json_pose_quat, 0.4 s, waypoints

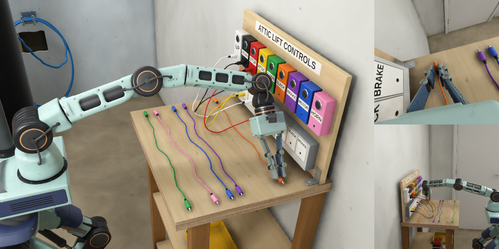R 722 -243 30, 0 -61 -79, -100 -1 0, 13. Base. Camera 159 -1032 823, 27 79 -55, 95 -32 0
{"arm": {"position": [0.722, -0.243, 0.030], "rotation": [0.230, 0.672, -0.666, 0.230], "gripper": 0.013}, "base": [0.000, 0.000, 0.000]}

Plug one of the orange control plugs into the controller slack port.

{"arm": {"position": [0.700, -0.266, 0.184], "rotation": [0.200, 0.746, -0.579, 0.260], "gripper": 0.000}}
